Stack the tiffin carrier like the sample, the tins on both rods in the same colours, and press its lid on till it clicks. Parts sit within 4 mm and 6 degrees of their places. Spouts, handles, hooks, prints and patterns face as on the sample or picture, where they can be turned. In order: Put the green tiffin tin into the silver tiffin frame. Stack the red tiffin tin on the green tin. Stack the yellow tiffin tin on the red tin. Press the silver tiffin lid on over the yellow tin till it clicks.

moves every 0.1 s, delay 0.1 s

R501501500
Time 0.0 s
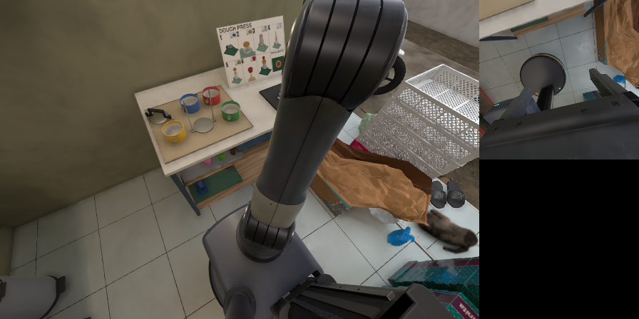C558 R551609374501600501586499551110e526523300

B505501500
B516504500
B531509500
B543512500
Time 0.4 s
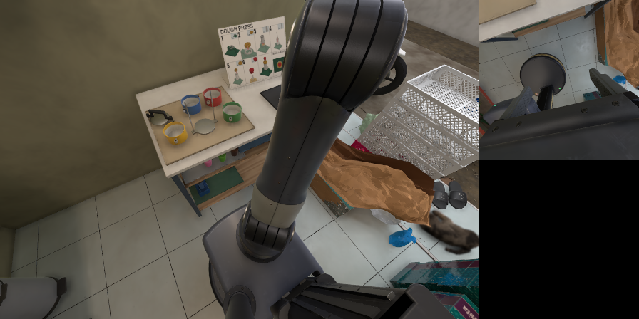C558 R551609374500600501586499551110e525523300

B550514500
B551514501
B546513501
B535510500
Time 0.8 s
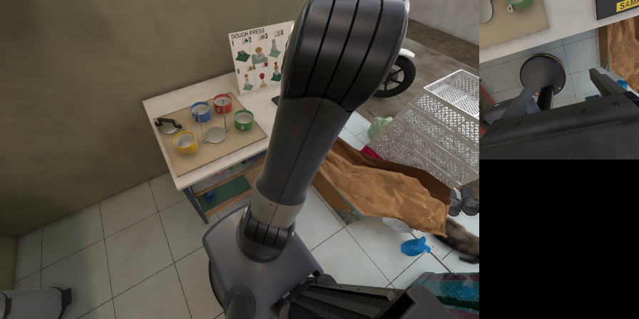C558 R550610374501600501586499551110e527523296

R502499498 B520506500
hold
hold
hold
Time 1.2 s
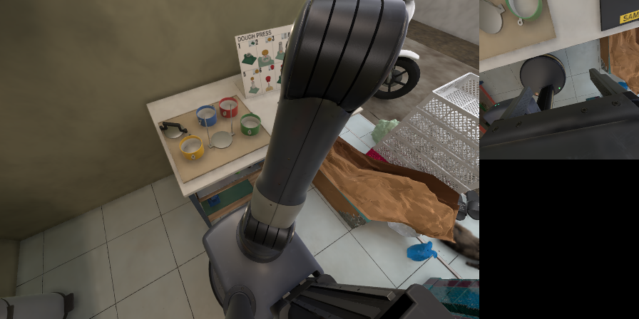C558 R551610373501600501586499551110e524523298

hold
hold
hold
hold
R496504506500501500460
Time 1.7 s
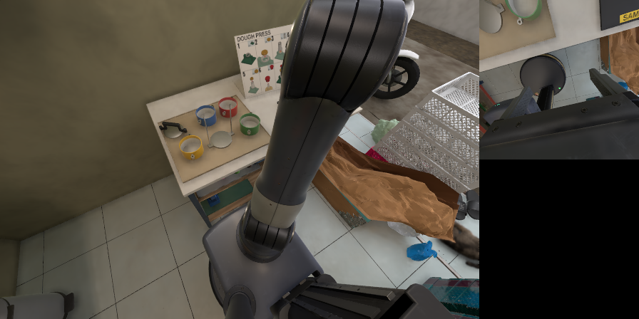C558 R550610374500600501586499551110e524523298

R491509513500502500460
R486515521500504500460
R481520528500506500460
R478524532500508500460
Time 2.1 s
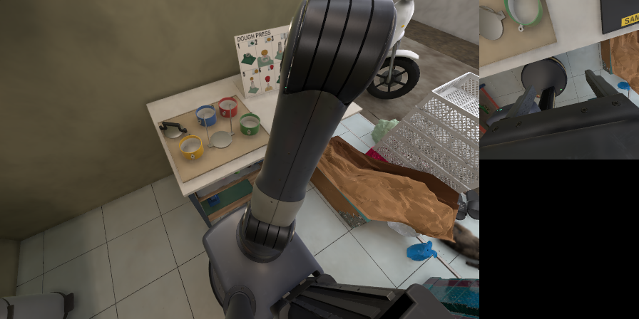C558 R547613379501600500588499548091e525524304

R477525535500509500460
R477525535500509500460
R477526534501508500462
R478527533501508501500
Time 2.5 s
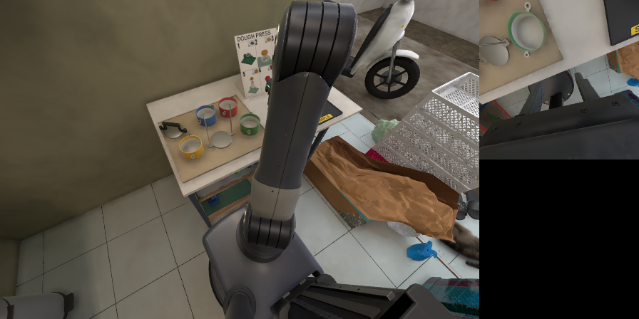C558 R537624394501600500593500536055e524530319

R479528532500509501500
R482530527500508500500
R485531521501506500500
R491525513501504500500
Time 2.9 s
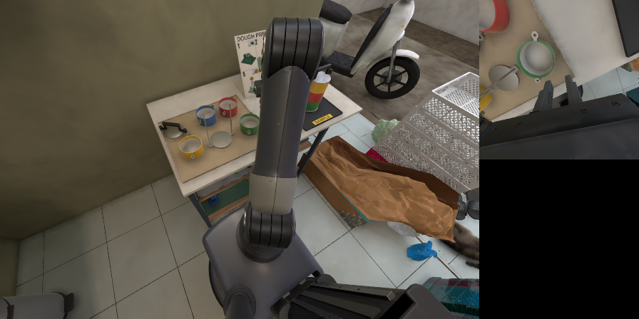C558 R528637408500600499597500524026e522540334

R496518505
R499508500
R500502499
hold
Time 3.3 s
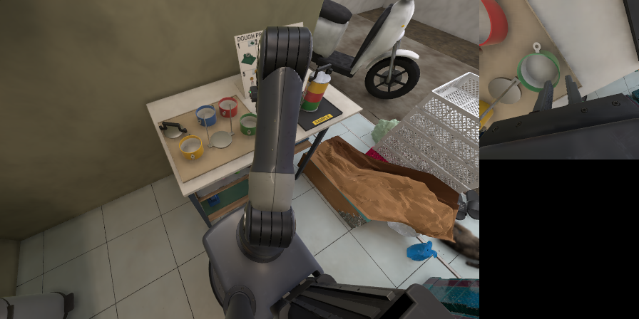C558 R525646412500600500598500521026e521545339

hold
hold
hold
R501498498
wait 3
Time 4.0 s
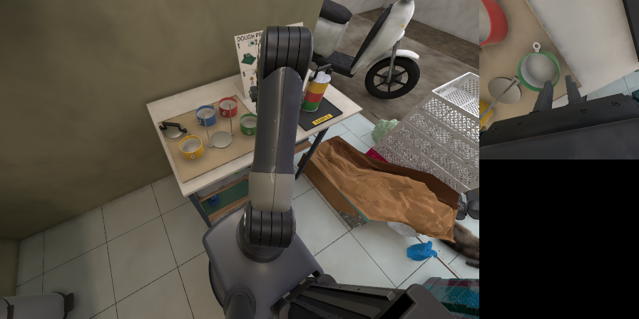C558 R525646412500600500598500521026e521544339

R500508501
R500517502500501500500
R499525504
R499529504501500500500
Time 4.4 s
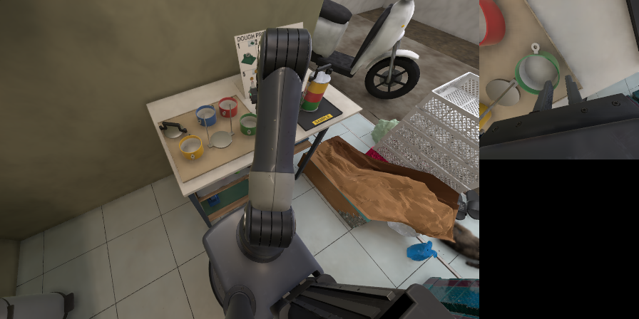C558 R525649412500600500598500520026e521546341

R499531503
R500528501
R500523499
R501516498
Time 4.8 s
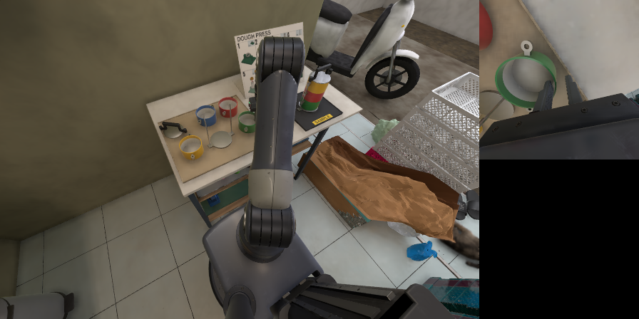C558 R525663414500600501598500520026e521552347

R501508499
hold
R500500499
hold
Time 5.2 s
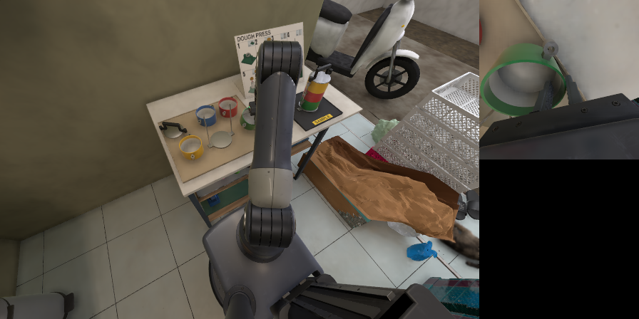C558 R525667414500600501598500520026e521555349

R500498499
R500492499
R500484499
R501474499
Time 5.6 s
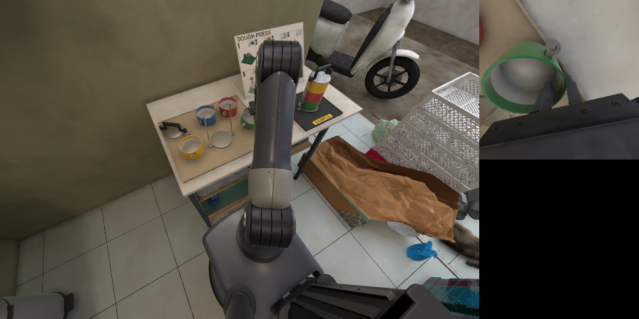C558 R525667414500600501598500520026e521554348

R501469499
R500473499
R500481499
R500490500
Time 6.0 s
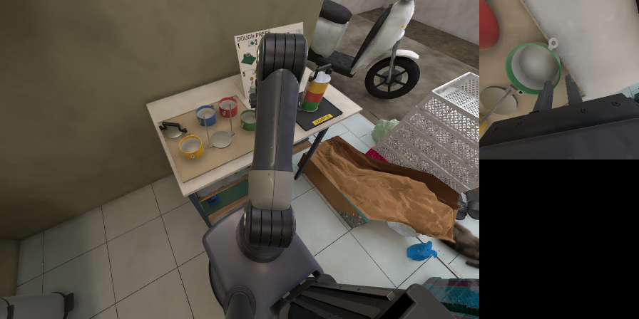C558 R525655414500600501598500520026e521549344

hold
hold
hold
R494498503500507500500
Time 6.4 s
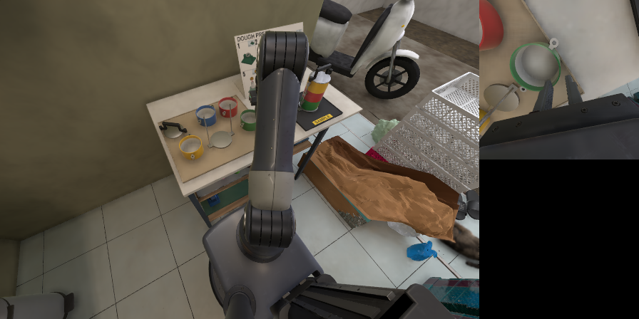C558 R525652414500600501598500520026e521548343

R488496507500514500500
R486496508500516500500
R486497508500518500500
R486497508500519500500
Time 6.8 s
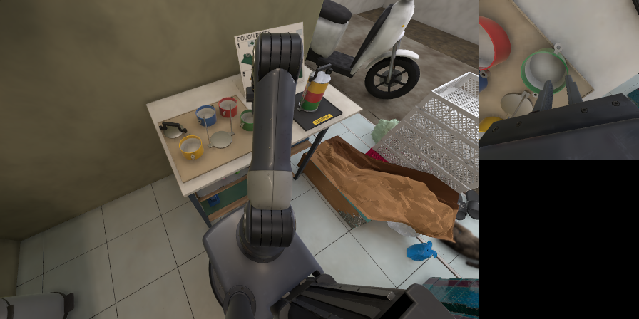C558 R521651417500600501600500504026e519549344

R487497508501519500500
R487497508501518500500
R487498508500518500500
R487498508500518500500
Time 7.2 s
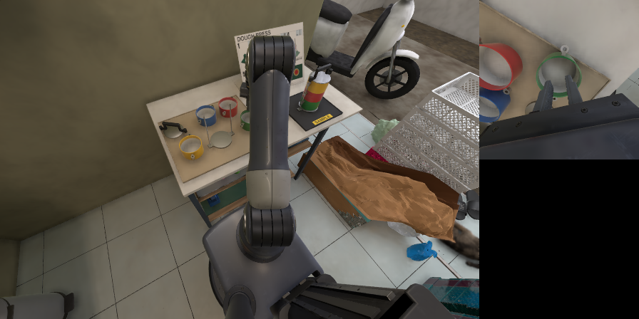C558 R515650420500600501597500475026e516551346

R487498508500518500500
R487500508500519500500
R486502508501519500500
R487504507501517500500
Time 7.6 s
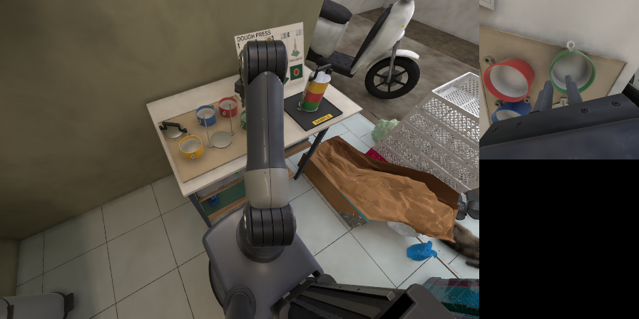C558 R508650425501600500584500445026e513554348

R491507505500514500500
R496505503500508500500
hold
hold
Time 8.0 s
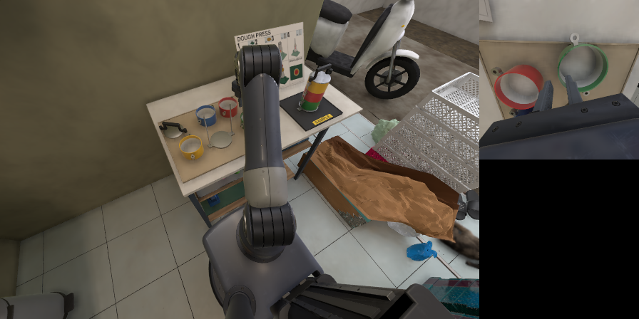C558 R505652427501600501573500432026e511558351

R500507499
R499517499500500501500
R499525499
R500527498
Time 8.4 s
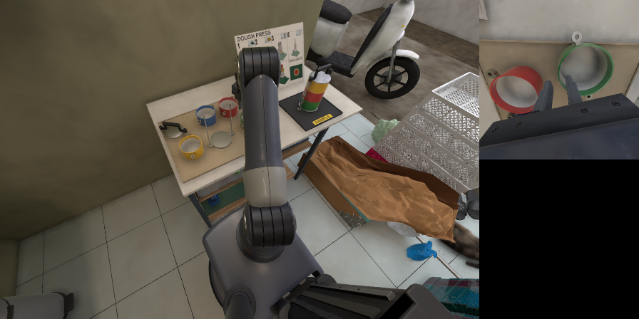C558 R504657427500600501573500432026e511559352

R501524498
R501517499
R500507500
R500501499
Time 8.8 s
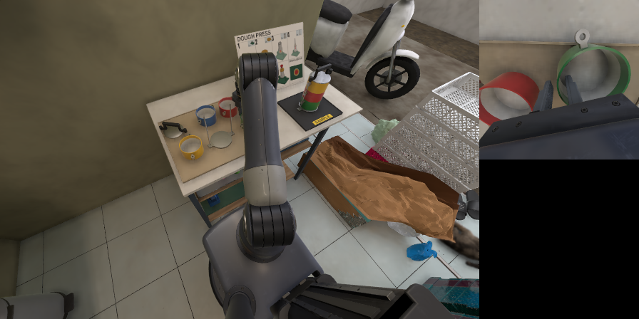C558 R505666427500600500573500432026e511564355

R500499499
hold
R500499499500499500474
hold
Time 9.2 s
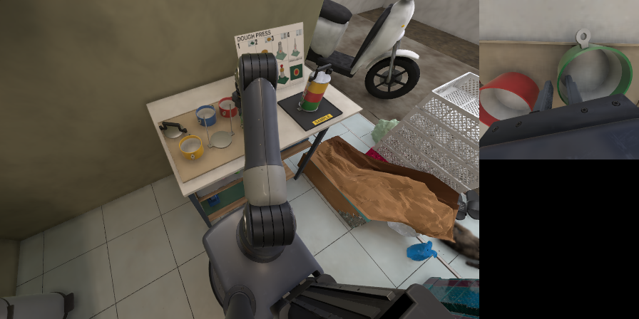C558 R504667427500600501573500432026e511564355

hold
hold
hold
hold
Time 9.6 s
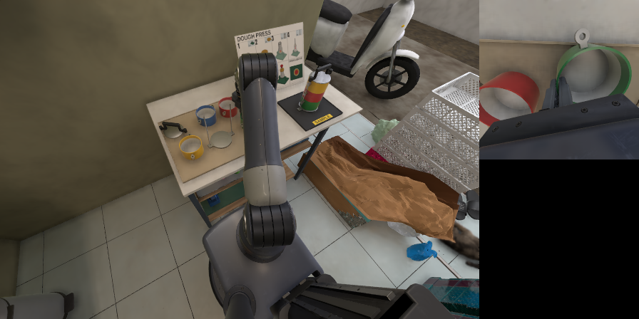C558 R504667427500600501574500433004e511564355

R501498499
R501490499
R500478499501501500500
R500464500501502500500
R500453500500502500500
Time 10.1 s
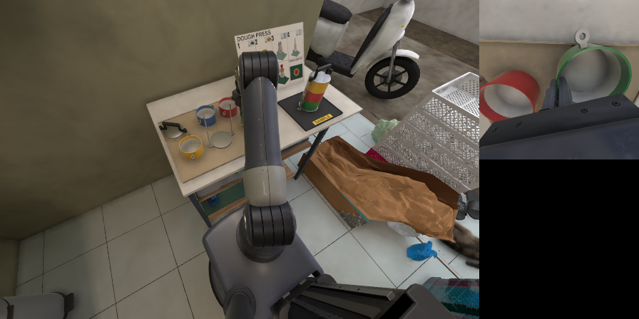C558 R504663427500600501574501432004e511562353

R501448500499502500500
R500446499499503500500
R499445498500503500500
R496446496500503500500
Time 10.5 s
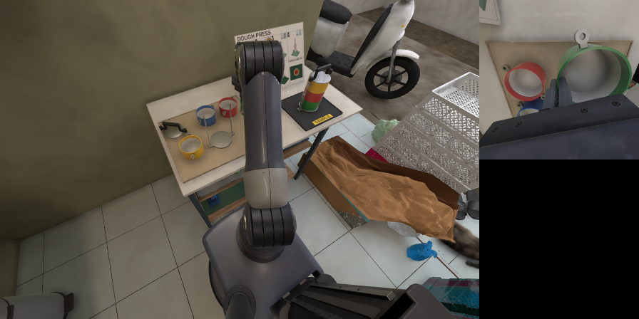C558 R504641427500600501571501429004e511553348

R489449491500503500500
R481453486500504500500
R472462479500504500500
R465472474500503500500
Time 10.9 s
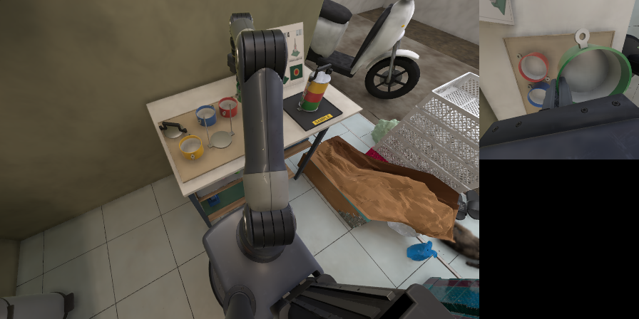C558 R500619424500600501567501426004e510546340

R460483471500503499500
R458492469499503500500
R459499470499503500500
R463503472500502500500
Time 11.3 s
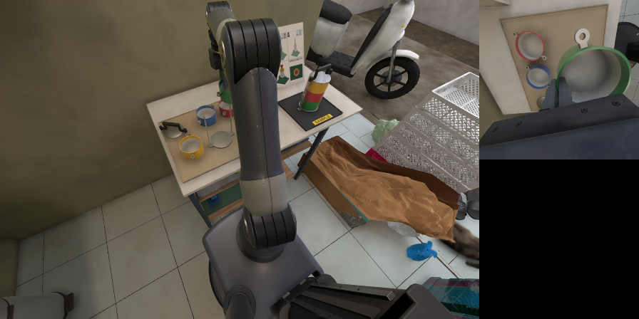C558 R482611412500600501563501423004e504538330

R474507480500502500500
R486510489
R495507495
hold
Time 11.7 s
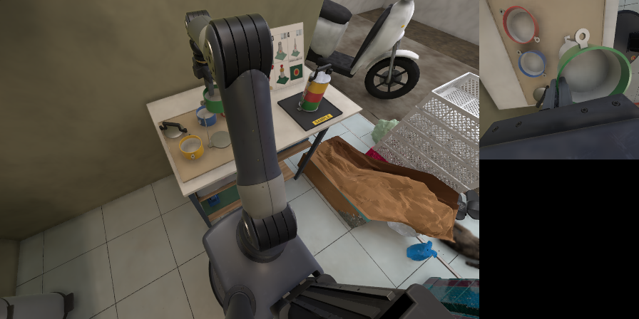C558 R470614403500600501561501421004e499536326

R501499499
hold
R501501499
R501508498
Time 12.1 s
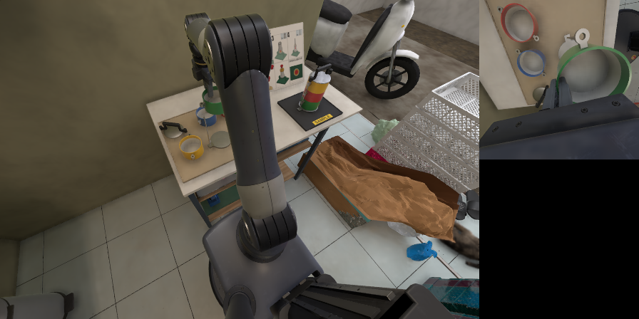C558 R470615403500600501561501421004e499536326

R501516497500501501500
R500521498500502501500
R501523498
R501521498
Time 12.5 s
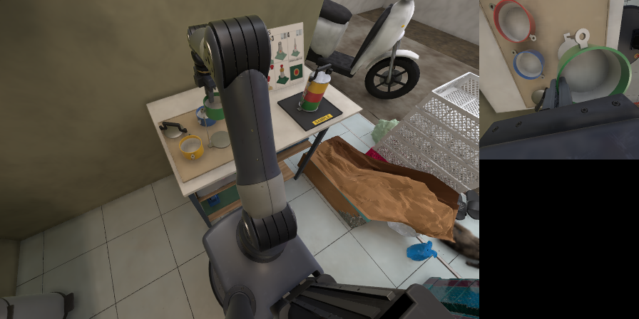C558 R470623402499600501560501420004e499537327

R501516499
R501516499
R501520499
R501526499
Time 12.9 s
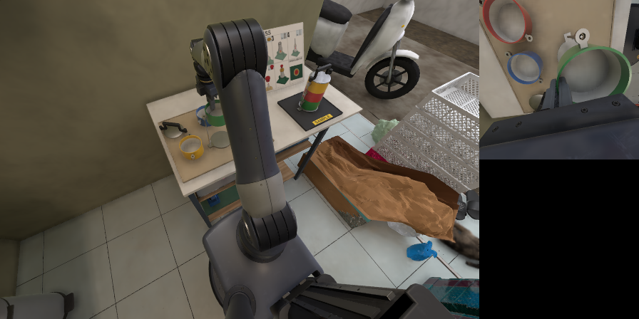C558 R470630402499600501560501420004e498538329

R501532499
R501534499
R501535498
R501535499
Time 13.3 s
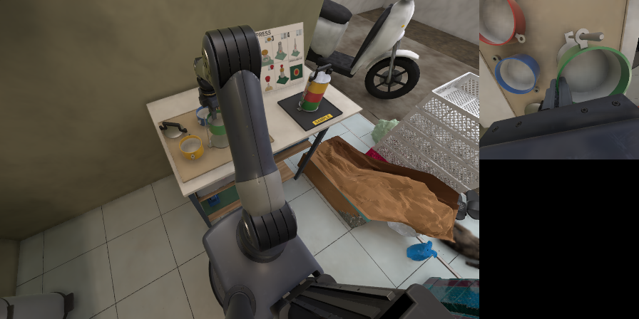C558 R470646402499600501560501420004e496543333

R501534499
R501530499
R500524499
R500517498
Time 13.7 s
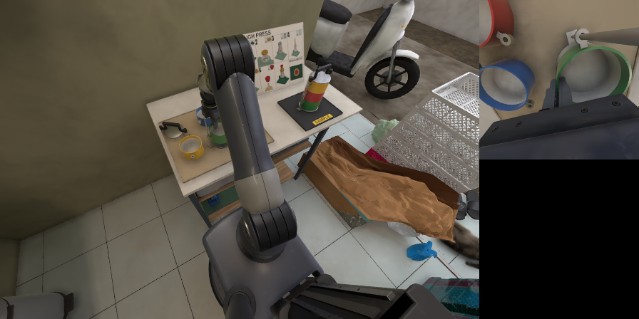C558 R470660402499600501560501420004e494549339

R501511498
R501505499
hold
hold
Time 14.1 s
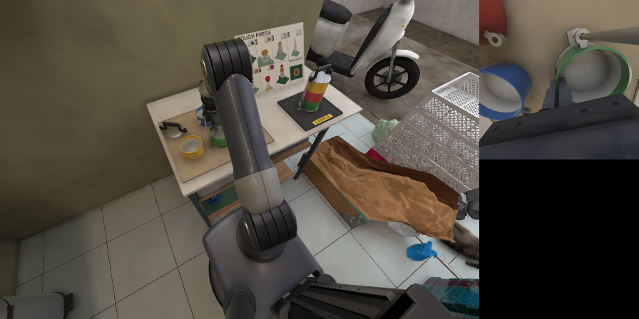C558 R470665402500600501560501420004e493551342

R501499499500500500522
hold
hold
hold
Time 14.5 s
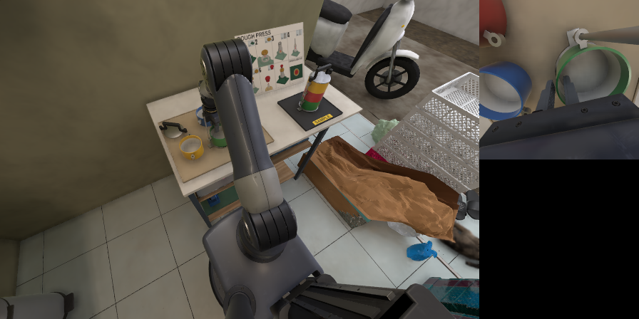C558 R470665402500600501560501420023e493551342

R500498499
R500492499
R501483500
R501470501500499501500
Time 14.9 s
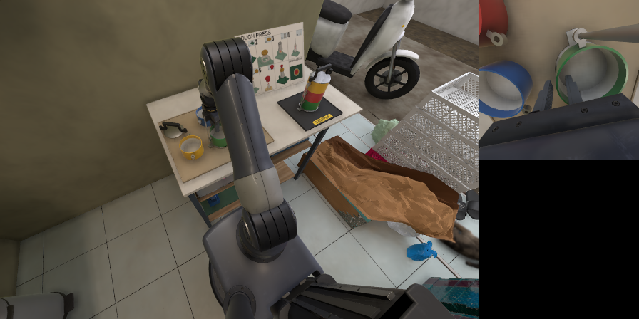C558 R470663402500600501560501420026e493551341

R502462504500496500500
R504466518500492500500
R507475532500488500500
R512486541500485500500
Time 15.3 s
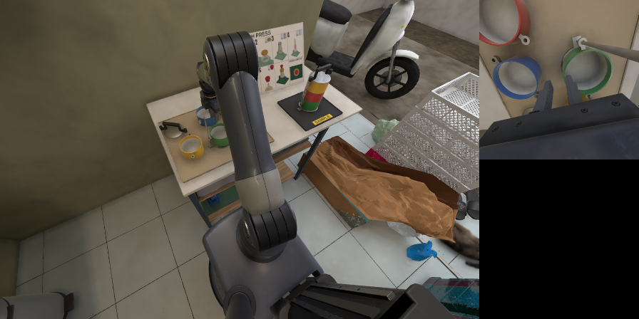C558 R471648408499600501567501425026e495546338

R515493543500484500500
R521496541500483500500
R527496538501483500500
R533496532501484500500
